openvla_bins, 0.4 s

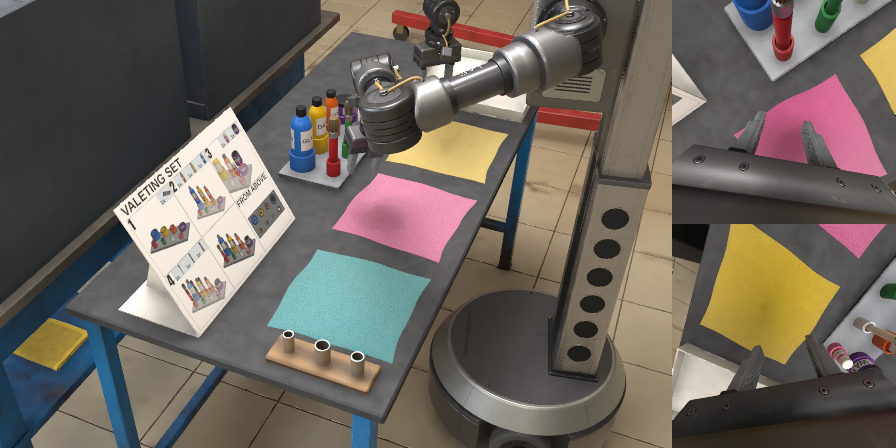R 251 -349 2023, 0 79 61, -94 21 -28, 59. L 63 -134 1834, -16 61 78, 94 -15 31, 50. Base. Camera 1110, 0 -80 -60

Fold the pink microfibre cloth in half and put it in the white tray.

122 175 96 127 165 156 136 141 153 110 109 165 153 124 128 128 128
